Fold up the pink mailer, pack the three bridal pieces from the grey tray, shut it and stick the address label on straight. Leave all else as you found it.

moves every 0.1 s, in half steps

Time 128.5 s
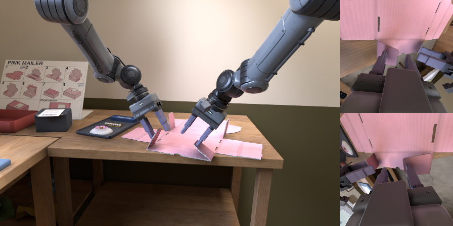C514 R518572452449583521577555469052e565474371 L496572461551583479577445469052e438476414

R491530502501500504500 L509530498499500496500
R498520500 L502520498
L498506500
R511480496496500491500 L487480503504500509500
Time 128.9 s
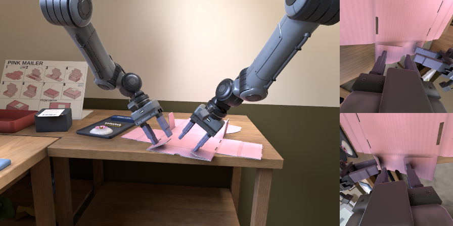C514 R517576452447582522576557469052e565476374 L497576461553582479576443469052e439477416

R524454493492500480500 L477456512508500520500
R538440494489500473500 L469442522511500527500
R554440503488500469500 L465440540512500531500
R569452521487500467500 L464452562511500533500
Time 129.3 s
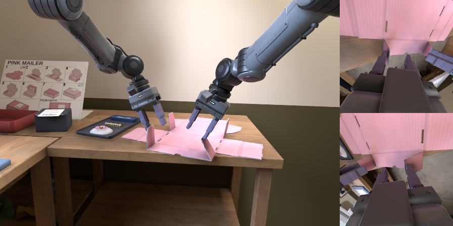C514 R525564451464592515585539466052e567473366 L490564466536592485585461465052e435474410

R583470534486500468500 L466470583512500531500
R590496548489500473500 L469496598511500525500
R592518550492500480500 L469518600508500520500
R593534532493500484500 L455534587505500515500
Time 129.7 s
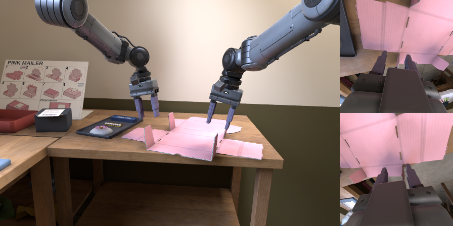C514 R542562459481598508591520463052e573476374 L484562483519598492591480463052e435477422

R594546508496500489500 L438544571504500509500
R592552489497500493500 L427552556505500507500
R588552482497500495500 L424552549503500507500
R573544485499500496500 L438542540
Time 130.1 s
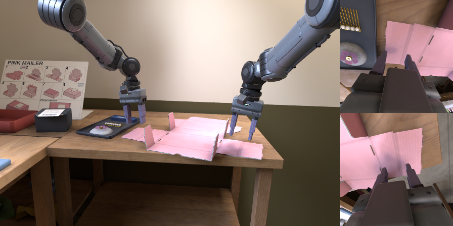C514 R565573460489599504592512463052e577478378 L468574499511599495592488463052e429478435

R555532491 L455530529502500502500
R530516494500500498500 L475516513
L493506505502500500500
hold
